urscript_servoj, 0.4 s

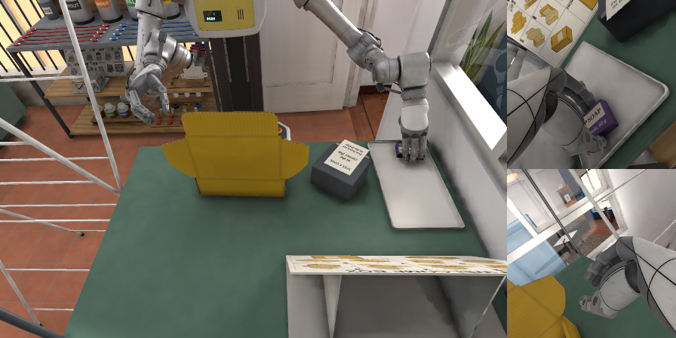R joints 29 22 -32 128 -15 -90 117, 649 -140 200, 72 52 -47, 59 -81 1, 25, tips 15 30 134, 25 71 135, 7 71 135, -12 72 132. L joints 18 48 2 96 40 -73 -7, 646 567 22, 6 23 -97, -98 20 -2, 47, tips 13 -16 134, 25 -79 136, 7 -80 136, -12 -78 131. Torso joints 633. Base. Camera 1301 173 690, -66 -7 -75, -3 100 -7
servoj([0.4976, 0.3786, -0.5555, 2.2327, -0.2571, -1.5725, 2.0469]) # right
rq_move(194) # right
set_thumb([0.015, 0.030, 0.134]) # right
set_index([0.025, 0.071, 0.135]) # right
set_middle([0.007, 0.071, 0.135]) # right
set_ring([-0.012, 0.072, 0.132]) # right
servoj([0.3101, 0.8349, 0.0291, 1.6681, 0.6976, -1.2684, -0.1305]) # left
rq_move(139) # left
set_thumb([0.013, -0.016, 0.134]) # left
set_index([0.025, -0.079, 0.136]) # left
set_middle([0.007, -0.080, 0.136]) # left
set_ring([-0.012, -0.078, 0.131]) # left
set_torso([0.633])
set_base([0.000, 0.000, 0.0000])

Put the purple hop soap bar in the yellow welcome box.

set_middle([0.007, 0.071, 0.136]) # right
servoj([0.3111, 0.8354, 0.0263, 1.6646, 0.6981, -1.2713, -0.1318]) # left
rq_move(186) # left
set_thumb([0.014, -0.037, 0.131]) # left
set_index([0.024, -0.067, 0.133]) # left
set_middle([0.006, -0.073, 0.134]) # left
set_ring([-0.012, -0.075, 0.130]) # left
set_base([0.000, 0.000, 0.0001])
